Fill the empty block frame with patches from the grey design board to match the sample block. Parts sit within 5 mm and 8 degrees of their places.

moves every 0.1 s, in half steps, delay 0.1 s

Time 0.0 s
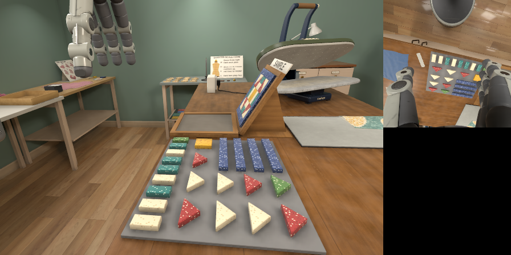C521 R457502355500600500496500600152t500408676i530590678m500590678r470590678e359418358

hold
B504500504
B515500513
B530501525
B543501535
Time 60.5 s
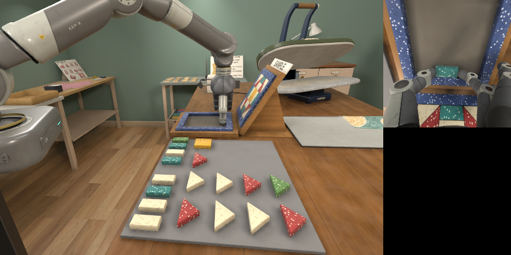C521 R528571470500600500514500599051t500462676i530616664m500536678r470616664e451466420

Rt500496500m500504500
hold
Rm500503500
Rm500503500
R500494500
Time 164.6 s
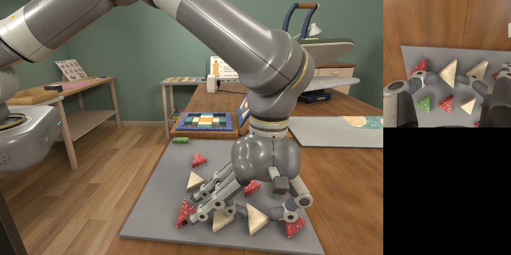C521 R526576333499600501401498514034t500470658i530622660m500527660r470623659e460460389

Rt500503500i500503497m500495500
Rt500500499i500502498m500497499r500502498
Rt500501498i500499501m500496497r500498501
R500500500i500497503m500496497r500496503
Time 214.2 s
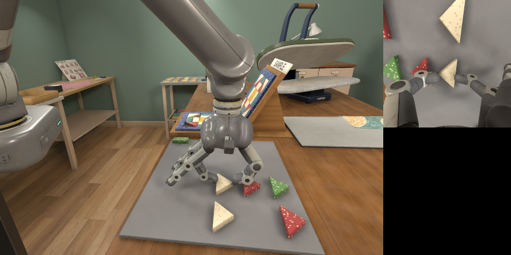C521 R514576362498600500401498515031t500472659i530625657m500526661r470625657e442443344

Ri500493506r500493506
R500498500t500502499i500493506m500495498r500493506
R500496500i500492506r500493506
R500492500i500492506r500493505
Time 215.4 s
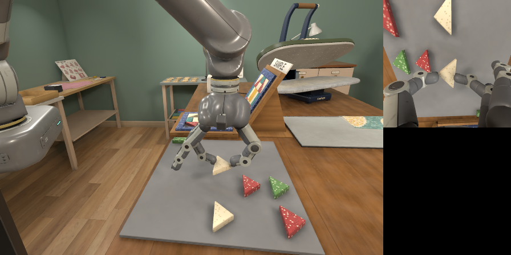C521 R513564368499600500404499529031t500470658i530606670m500524660r470606670e436436350

R488498551500536500500
R487500555502536501500
R485500554502536501500
R488500553500536500500
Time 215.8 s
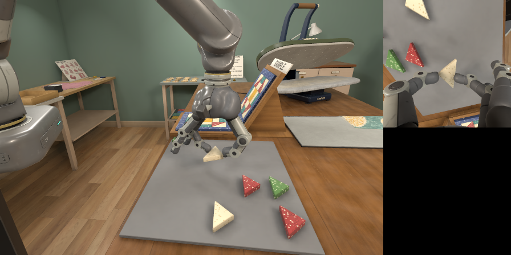C521 R510564380498600501416498555031t500470658i530606670m500524660r470605671e436434356

R486500552500536500500
R486500552500538500500
R488500553500538500500
R488498553500536500500
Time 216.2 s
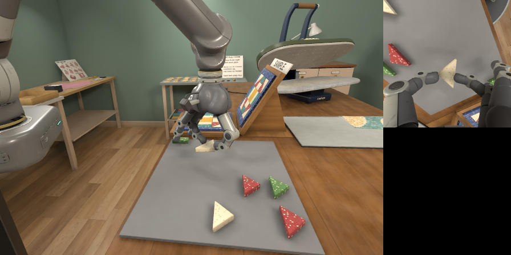C521 R507564392499600501436498577031t500470658i530606670m500524660r470605671e436433363

R486498552500536500500
R486500552500536500500
R486502552502538501500
R487500555502538501500
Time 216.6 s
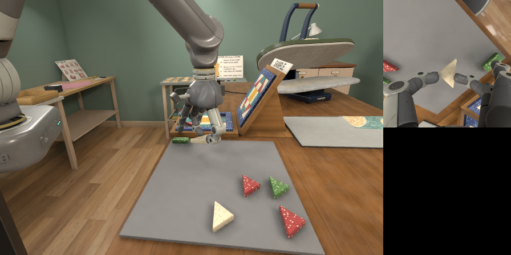C521 R504564403499600502460498592031t500470658i530606670m500524660r470605671e435432370

R488498553500536500500
R486498552500536500500
R485500554500536500500
R486500552500538500500
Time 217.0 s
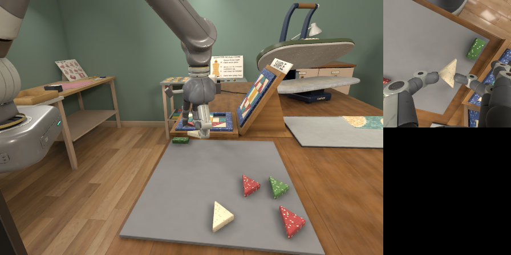C521 R501564415500600502488498599031t500470658i530606670m500524660r470605671e434432378

R488500553500538500500
R488500553501536498500
R485500554501536498500
R485498554502538501500
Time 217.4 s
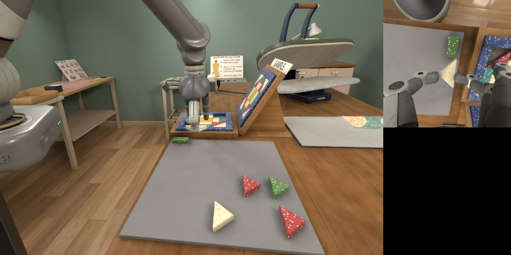C521 R498564427501600502517498599031t500470658i530606670m500524660r470605671e433432385

R486500552502538501500
R488500553500536500500
R488500553500536500500
R485502554500536500500
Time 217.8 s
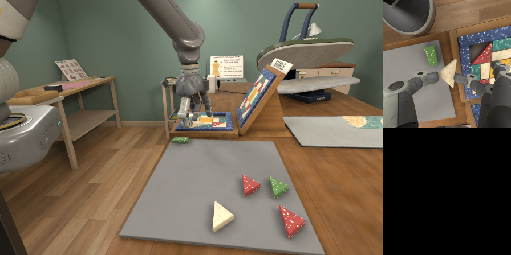C521 R495563439501600502544498590031t500470658i530606670m500524660r470605671e433433392

R486506552500538500500
R486512550500536500500
R487516546501532498500
R491518541503528499500
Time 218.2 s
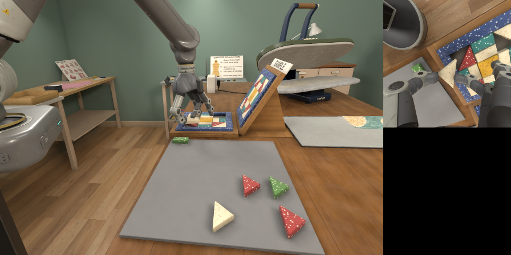C521 R492566450501600501568498574031t500470658i530606670m500524660r470605671e432435401

R492516533502524501500
R495512523500516500500
R496508513500510500500
R498504506
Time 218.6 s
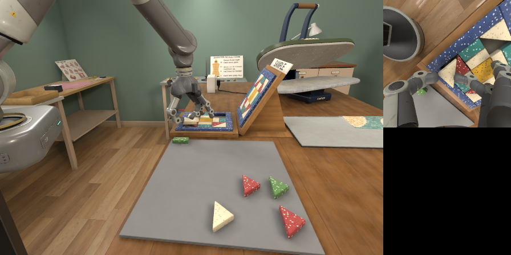C521 R491569457502600501579498562031t500470658i530606670m500524660r470605671e433437405

hold
hold
hold
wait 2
R499502502500502500500t500502499i500501500m500497499r500501500
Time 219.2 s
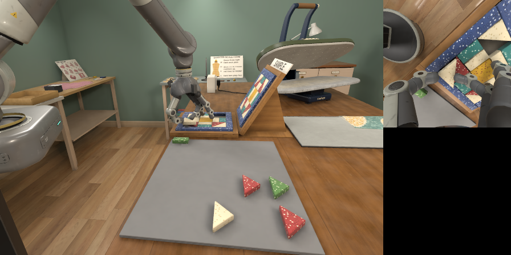C521 R491569457502600501579498561031t500470658i530606670m500524660r470605671e433437405

R499506502i500503499r500503498
R502508501i500504497m500498500r500505497
R500512500i500505496r500506496
R500512500i500506496r500506496
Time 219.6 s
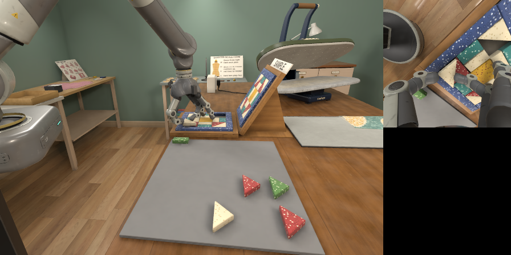C521 R491571458502600501580498560031t500471658i530609668m500525661r470610668e434438406

R500512500i500506496m500498499r500505496
R500508500t500501500i500505497r500505497
R500504500i500503498r500504497
Ri500503498r500503498
